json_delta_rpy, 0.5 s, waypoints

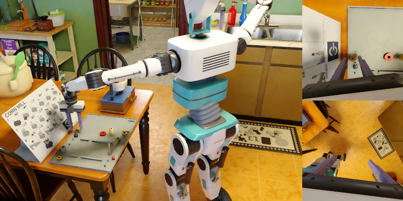R 364 -355 1215, 0 0 -100, 0 -100 0, 128. L 383 609 802, 0 0 -100, -57 -82 0, 46. Base. Camera -1022 916 1732, 76 -43 -49, -51 -86 -3

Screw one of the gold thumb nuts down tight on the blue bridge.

{"right": {"position": {"x": 0.1, "y": 0.0, "z": -0.2}, "rotation": {"roll": 0.0, "pitch": 0.1, "yaw": 0.0}}, "left": {"position": {"x": -0.8, "y": -0.7, "z": -17.6}, "rotation": {"roll": 0.0, "pitch": 0.1, "yaw": 0.0}}, "base": {"forward": 0.6, "left": 0.0, "turn_left": 0.0}}
